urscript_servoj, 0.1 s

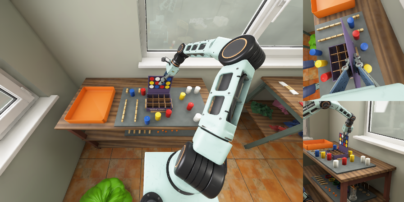R joints 32 54 44 78 -8 59 -88, 615 61 194, -1 46 -89, 100 1 0, 2. Torso joints 346. Base. Head 0 52. Camera -5 135 736, 62 0 -78, 0 -100 0
servoj([0.5621, 0.9354, 0.7664, 1.3627, -0.1388, 1.0378, -1.5434])
rq_move(252)
set_torso([0.346])
set_base([0.000, 0.000, 0.0000])
set_head([-0.0002, 0.9000])

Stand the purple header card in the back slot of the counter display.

servoj([0.5355, 0.9398, 0.7469, 1.3648, -0.1577, 1.0194, -1.5250])
rq_move(255)
